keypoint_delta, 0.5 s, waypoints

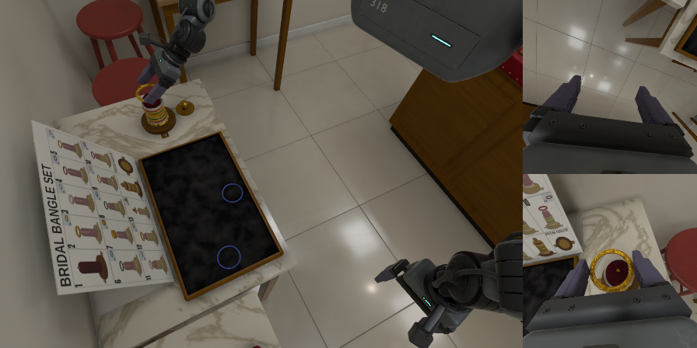R -312 669 655, -68 66 -32, -42 0 91, 74. L 302 601 68, -5 100 1, -59 -3 81, 94. Base. Camera 829, 4 87 49, 100 -5 0

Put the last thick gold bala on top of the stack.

R494500510498500504502500496 L500500500501500501501499500 B500500500
